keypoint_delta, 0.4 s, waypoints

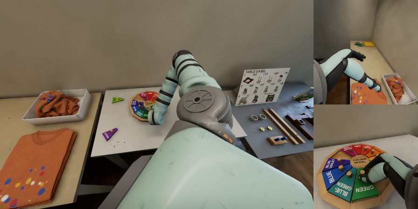R -37 588 416, -57 76 31, 58 10 81, 3, tips 13 28 105, 13 50 105, 6 37 56. L -504 75 -9, -17 61 77, 96 -5 26, 81, tips 13 10 103, 18 -89 104, 3 -89 105. Base. Head -54 50. Camera 634, 3 78 62, 100 -4 0

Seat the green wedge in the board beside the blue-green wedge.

R499511487503493525498488518t501507498i501493498m500500500 L500500500 B500500500 E501500
